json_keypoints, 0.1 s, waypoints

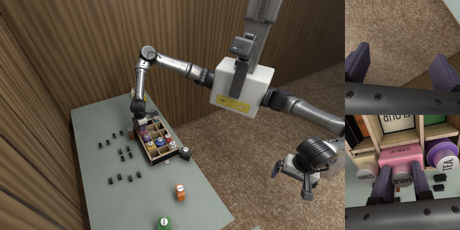R 461 -436 114, 0 0 -100, 52 86 0, 30. L 529 330 334, 0 0 -100, 0 -100 0, 94. Camera 1013 119 961, -61 -37 -70, -52 86 0
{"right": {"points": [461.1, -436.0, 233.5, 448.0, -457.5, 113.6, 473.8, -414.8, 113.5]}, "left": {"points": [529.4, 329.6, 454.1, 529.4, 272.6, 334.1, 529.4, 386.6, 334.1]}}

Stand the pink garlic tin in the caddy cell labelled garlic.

{"right": {"points": [461.5, -436.3, 214.8, 445.9, -460.9, 94.9, 475.4, -411.1, 94.8]}, "left": {"points": [529.3, 330.0, 454.1, 529.3, 272.9, 334.1, 529.3, 386.9, 334.1]}}
